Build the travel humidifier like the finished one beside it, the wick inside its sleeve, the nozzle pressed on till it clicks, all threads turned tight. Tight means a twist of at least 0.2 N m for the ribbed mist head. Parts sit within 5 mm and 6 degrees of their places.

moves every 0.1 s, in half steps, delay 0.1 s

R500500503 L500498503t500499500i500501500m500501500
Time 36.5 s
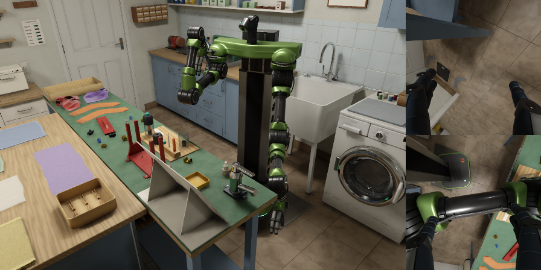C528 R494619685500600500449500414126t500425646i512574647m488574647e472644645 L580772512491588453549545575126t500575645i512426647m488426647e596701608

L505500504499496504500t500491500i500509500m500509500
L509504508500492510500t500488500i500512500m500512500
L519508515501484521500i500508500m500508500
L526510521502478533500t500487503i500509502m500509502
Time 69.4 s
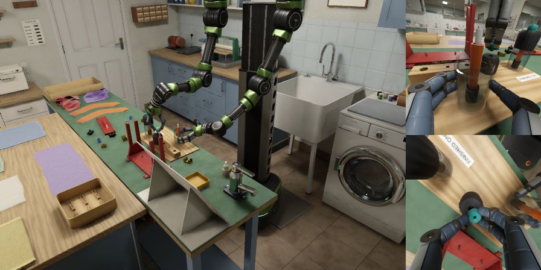C528 R423687627503600500600497498013t500485644i512516646m488515646e492636695 L456700622406521473472500596052t500534645i512465646m488465646e575636652

hold
hold
hold
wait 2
R500506500498500493500
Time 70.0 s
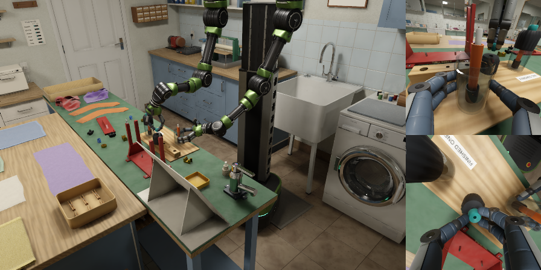C528 R423687628503600500600497499013t500485644i512516646m488515646e492636696 L456700622406521473472500596052t500534645i512465646m488465646e575636652

R497514497496500486500t500517493i500482493m500483493
R497522497497500487500
R500524497
R503522500500500497500
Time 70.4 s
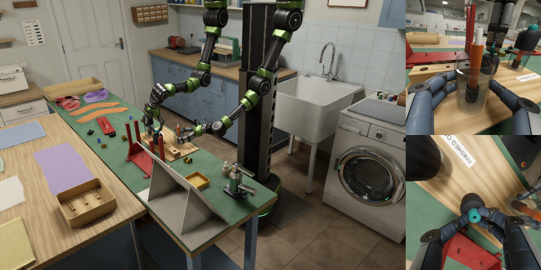C528 R422690627510600499600490499013t500485644i512516646m488514646e490635695 L456700622406521473472500596052t500534645i512465646m488465646e574636652

R503520500
R503524503
R503530503
R503534503
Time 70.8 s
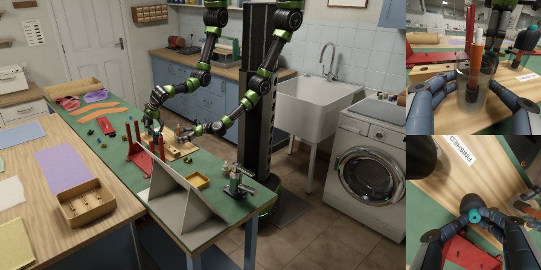C528 R422692627510599498599490499013t500485644i512516646m488514646e489635694 L456699622406521473472500596052t500534645i512465646m488465646e574636652

R503536503t500519491i500484494m500485494
hold
hold
hold
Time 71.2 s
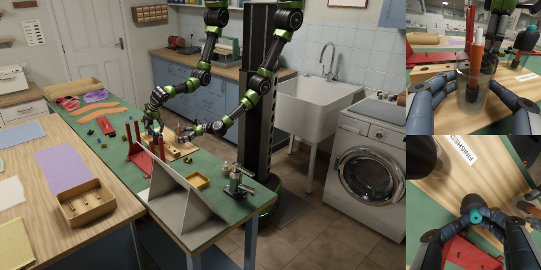C528 R422693627509600498600491499012t500487642i512517646m488516646e488634694 L456699623406521473472500596052t500534645i512465646m488465646e574635652

hold
hold
R507522504
R507512504t500512496i500486496m500487496
R507502504t500504499i500495499m500496499
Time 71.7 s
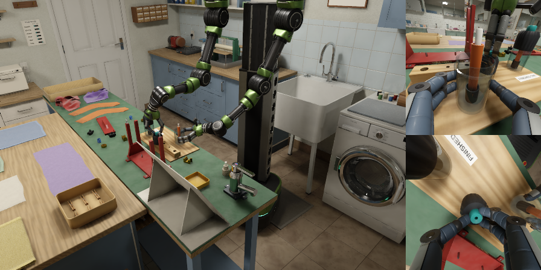C528 R422693627510600498600490499012t500487642i512518646m488516646e488634694 L456699623406521473472500596052t500534645i512465646m488465646e574635652

R507494504t500499500i500501500m500501500
R506492502t500499499i500502500m500502500
R506490502t500498499i500503500m500503500
R506486502501500506500t500497500i500504500m500504500
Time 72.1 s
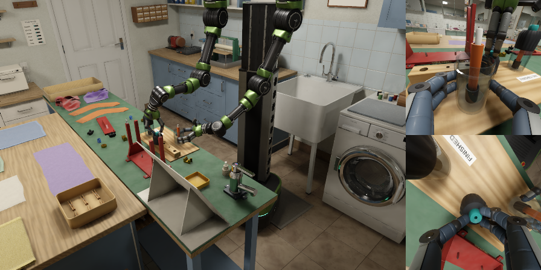C528 R422693627511599498599489499017t500485643i512520646m488518646e489635695 L455700622406521473472500596052t500534645i512465646m488465646e575636652

R507486504501500508500t500485502i500513500m500515500
R509488502502500510500t500476503i500520500m500521500
R509492502502500510500t500476502i500519500m500521500
hold
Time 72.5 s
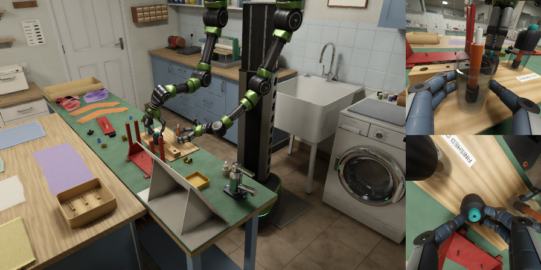C528 R423691627507600499600493499041t500472644i512530647m488530647e490636695 L456700622406521473472500596052t500534645i512465646m488465646e575636652

R504498501
Rt500497500
Rm500501500
hold
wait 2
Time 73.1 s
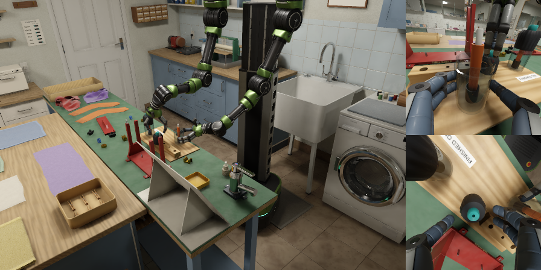C528 R423690627504600500600496499069t500456645i512543647m488543646e491636696 L456700622406521473472500596052t500534645i512465646m488465646e575636652

R503512500t500502500i500499500m500499500
R503526500t500508500i500494500m500494500
R503540500t500502500i500498500m500498500
R503544500500500500500t500509499i500493499m500493499
R504542501t500499500i500499500m500499500
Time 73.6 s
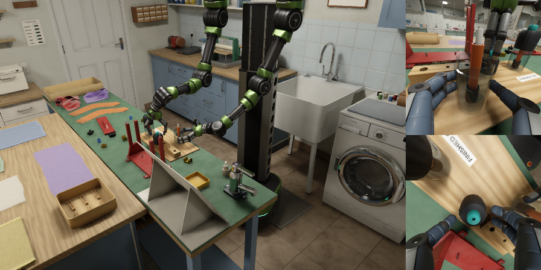C528 R423694627504600500600496499061t500461645i512539647m488540647e491636696 L456700622406521473472500596052t500534645i512465646m488465646e575636652

R504536501
R504522501i500502501
Ri500501500
R502500501
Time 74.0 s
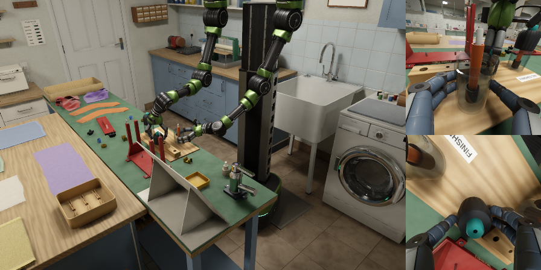C528 R424701627504600500600496499060t500461645i512538647m488538646e491636695 L456700622406521473472500596052t500534645i512465646m488465646e575636652

Rt500504500i500496500m500496500
Rt500505500i500495500m500495500
Rt500505500i500495500m500495500
Rt500505500i500495500m500495500
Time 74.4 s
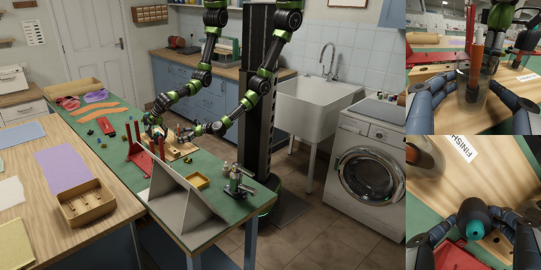C528 R423702627504600500600496499054t500464645i512535647m488535647e491636695 L456700622406521473472500596052t500534645i512465646m488465646e575636652

Rt500503500i500498500m500498500
Rt500509498i500493499m500493499
Rt500516497i500488498m500488498
Rt500518495i500486497m500486497
Rt500518496i500485497m500485497
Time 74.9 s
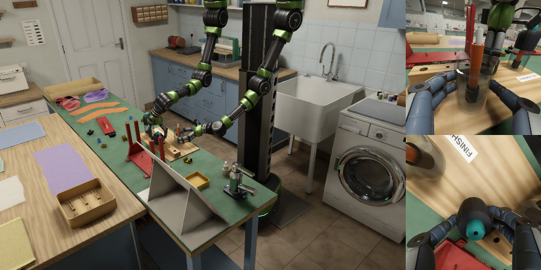C528 R423702627504600500600496499051t500466645i512535647m488534647e491636695 L456700622406521473472500596052t500534645i512465646m488465646e575636652

Ri500484497
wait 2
R502478501500496500500
R502458501500490500500
R502426501500480500500
R504404501500468500500
